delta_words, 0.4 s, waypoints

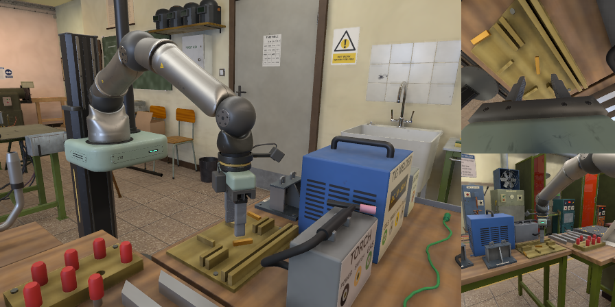R 11 293 582, 0 100 0, 30 0 -95, 54. Camera 354, 0 24 97, 100 -1 0

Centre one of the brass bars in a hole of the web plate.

R down 18 cw 1 close 32
